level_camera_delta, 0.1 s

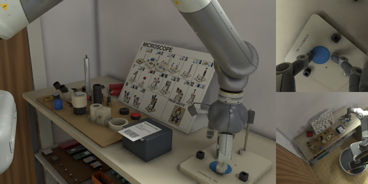R 232 432 663, -2 100 0, 24 0 97, 47, tips 0 -36 176, 30 120 161, 0 34 178, -30 120 161. Base. Camera 473, 0 34 94, 100 -1 0

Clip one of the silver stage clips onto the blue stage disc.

R500501500500500500510t500496500i500504496m500506500r500504496 B500500500
